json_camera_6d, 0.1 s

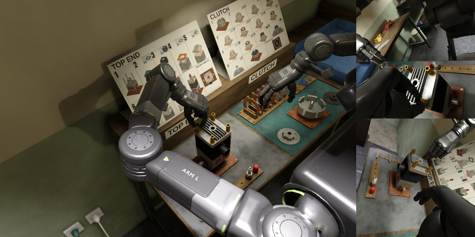R 354 -60 972, 10 68 72, -98 18 -4, 80, tips 15 2 124, 24 97 126, 6 97 125, -10 40 66, -21 39 59. L 68 19 949, 10 68 72, -99 -3 17, 3, tips 16 -34 125, 16 -59 126, 6 -45 62, -10 -43 56, -22 -42 51. Base. Camera 1787, -10 -69 -72
{"right": {"position": [0.354, -0.060, 0.972], "rotation": [0.154, 0.709, -0.688, -0.983, 0.180, -0.036], "gripper": 0.080, "thumb": [0.015, 0.002, 0.124], "index": [0.024, 0.097, 0.126], "middle": [0.006, 0.097, 0.125], "ring": [-0.010, 0.040, 0.066], "little": [-0.021, 0.039, 0.059]}, "left": {"position": [0.068, 0.019, 0.949], "rotation": [-0.133, 0.730, -0.671, -0.986, -0.028, 0.165], "gripper": 0.003, "thumb": [0.016, -0.034, 0.125], "index": [0.016, -0.059, 0.126], "middle": [0.006, -0.045, 0.062], "ring": [-0.010, -0.043, 0.056], "little": [-0.022, -0.042, 0.051]}, "base": [0.000, 0.000, 0.000]}

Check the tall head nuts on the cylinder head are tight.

{"right": {"position": [0.354, -0.059, 0.973], "rotation": [0.154, 0.708, -0.689, -0.983, 0.179, -0.035], "gripper": 0.060, "thumb": [0.015, 0.014, 0.124], "index": [0.024, 0.086, 0.126], "middle": [0.006, 0.085, 0.125], "ring": [-0.010, 0.040, 0.066], "little": [-0.021, 0.039, 0.059]}, "left": {"position": [0.068, 0.016, 0.945], "rotation": [-0.133, 0.728, -0.673, -0.986, -0.029, 0.163], "gripper": 0.004, "thumb": [0.015, -0.033, 0.124], "index": [0.015, -0.060, 0.126], "middle": [0.006, -0.045, 0.062], "ring": [-0.010, -0.043, 0.055], "little": [-0.021, -0.041, 0.052]}, "base": [0.000, 0.000, 0.000]}
